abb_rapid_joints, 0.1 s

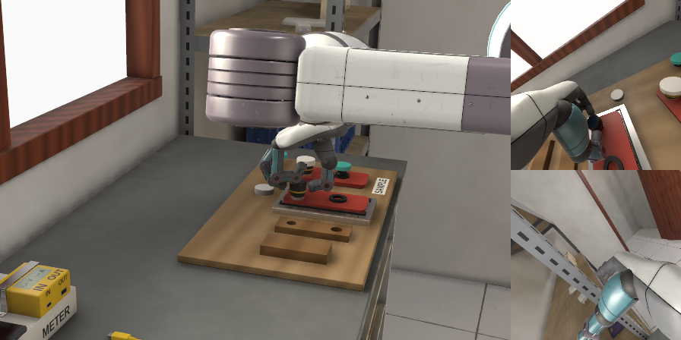R joints 47 140 -9 141 72 -99 -152, 467 -582 415, 65 -65 -39, -73 -67 -10, 119, tips 21 -14 152, 30 130 154, 6 130 155. L joints 127 9 -101 125 53 -98 119, 527 -175 52, 0 0 -100, -100 -3 0, 22, tips 24 -29 133, 25 -88 135, 9 -54 92. Torso joints 312. Camera 485 1124 535, 9 -94 -32, -99 -11 4
T_ROB_R: MoveAbsJ [47.0,139.9,-8.8,141.2,72.1,-98.5,-151.9], vmax, fine, tool0;
T_ROB_R: g_MoveTo 119.0;
T_ROB_R: Set_thumb [21.4,-13.6,151.9];
T_ROB_R: Set_index [29.9,129.6,153.6];
T_ROB_R: Set_middle [5.8,130.3,154.5];
T_ROB_L: MoveAbsJ [127.0,8.5,-100.6,124.9,53.3,-98.4,118.8], vmax, fine, tool0;
T_ROB_L: g_MoveTo 21.9;
T_ROB_L: Set_thumb [24.2,-28.8,133.5];
T_ROB_L: Set_index [25.0,-87.8,135.1];
T_ROB_L: Set_middle [8.8,-54.4,92.4];
Set_torso [312.0];

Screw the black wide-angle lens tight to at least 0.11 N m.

T_ROB_R: Set_thumb [21.2,-13.5,151.9];
T_ROB_R: Set_middle [5.7,130.2,154.5];
T_ROB_L: MoveAbsJ [127.1,8.5,-100.6,124.8,53.6,-98.5,118.6], vmax, fine, tool0;
T_ROB_L: g_MoveTo 15.1;
T_ROB_L: Set_thumb [24.2,-33.8,133.5];
T_ROB_L: Set_index [26.0,-82.8,135.1];
T_ROB_L: Set_middle [8.8,-55.2,91.8];
